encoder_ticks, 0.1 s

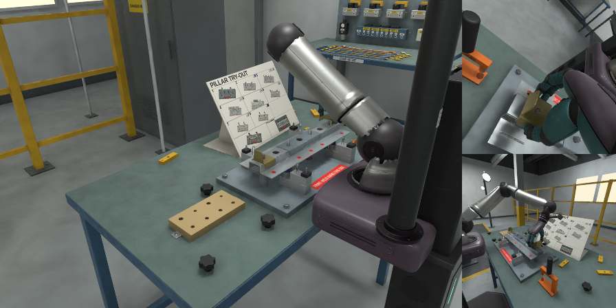R joints -3 54 -64 83 17 91 120, 377 -304 117, 2 1 -100, -100 1 -2, 46, tips 15 14 124, 23 76 125, 6 76 126, -10 43 56, -22 42 51. Torso joints 685. Base. Camera -244 794 591, 64 -62 -45, -71 -71 -4
2016,2663,1324,2989,2246,3082,3409,46,15,14,124,23,76,125,6,76,126,-10,43,56,-22,42,51,685,0,0,2048

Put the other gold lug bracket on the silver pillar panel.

2015,2669,1323,2989,2246,3084,3416,31,17,37,120,23,64,124,6,66,123,-11,43,56,-22,42,51,685,0,0,2048
